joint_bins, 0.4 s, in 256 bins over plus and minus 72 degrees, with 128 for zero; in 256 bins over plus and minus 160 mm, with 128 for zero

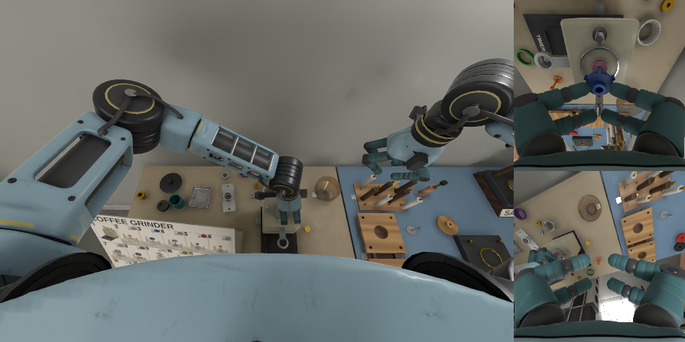R joints 66 89 -62 137 -88 93 -21, 330 -300 1126, 0 1 -100, -35 -94 -1, 19, tips 19 -18 109, 19 18 109, -19 18 109, -19 -18 109. L joints 83 -1 -117 99 -104 54 105, 301 -107 935, -1 -18 -98, 100 -1 -1, 21, tips 19 19 110, 19 -19 110, -19 -10 105, -19 10 105. Torso joints 842. Base. Head 0 62. Camera 118 -3 1523, 47 0 -88, 0 -100 0

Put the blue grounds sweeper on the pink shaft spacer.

128 128 128 128 128 128 128 45 128 128 128 128 128 128 128 128 128 128 128 128 127 128 127 127 127 127 128 15 128 128 128 128 128 127 128 128 128 128 128 128 128 128 128 128 128 128
